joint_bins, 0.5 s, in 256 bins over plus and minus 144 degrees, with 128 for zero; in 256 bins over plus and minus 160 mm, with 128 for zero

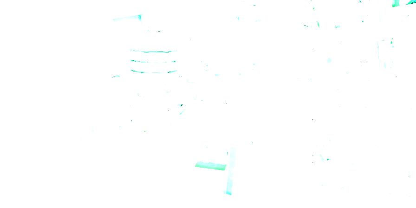R joints 112 27 -90 96 -69 98 -109, 432 -89 179, 0 0 -100, 0 -100 0, 128. L joints 96 72 -98 109 91 -87 -26, 417 367 17, 0 0 -100, -89 -45 0, 17. Torso joints 299. Base. Camera -231 837 403, 73 -58 -36, -62 -79 1

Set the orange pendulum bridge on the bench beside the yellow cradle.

128 128 128 128 128 128 128 255 128 128 128 128 128 128 128 64 128 128 128 128
